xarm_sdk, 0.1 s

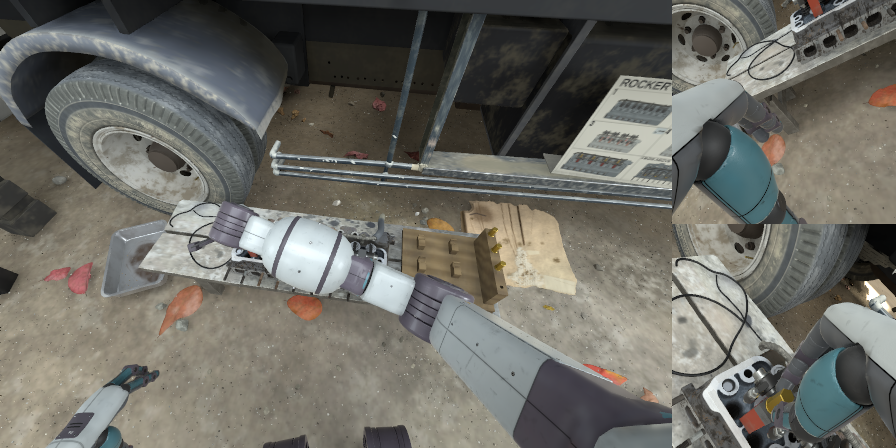R 694 221 520, 0 0 -100, 97 23 0, 1, tips 18 44 153, 24 74 155, 9 56 87. L 282 423 493, 0 0 -100, -100 0 0, 119, tips 21 13 152, 30 -130 154, 6 -130 154. Base. Head -6 55. Camera 257 -7 1190, 57 -6 -82, -10 -100 0
right.set_servo_cartesian([693.6, 221.4, 520.2, 179.8, 0.3, 103.3])
right.set_gripper_position(8)
right.move_thumb(18.1, 43.5, 152.7)
right.move_index(24.4, 74.0, 154.7)
right.move_middle(8.8, 56.1, 87.1)
left.set_servo_cartesian([282.1, 423.4, 492.9, -180.0, 0.0, -90.0])
left.set_gripper_position(850)
left.move_thumb(21.4, 13.5, 151.9)
left.move_index(30.0, -129.6, 153.6)
left.move_middle(5.8, -130.1, 154.5)
base.move(0.0, 0.0, 0.0)
head.move(-5.7, 55.3)

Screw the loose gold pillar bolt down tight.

right.set_servo_cartesian([693.2, 220.5, 520.3, 179.8, 0.4, 103.1])
right.set_gripper_position(36)
right.move_thumb(23.1, 39.5, 152.7)
right.move_index(23.4, 78.0, 154.7)
left.set_servo_cartesian([282.0, 423.3, 493.0, -180.0, 0.0, -90.0])
base.move(0.0, -0.2, 0.0)
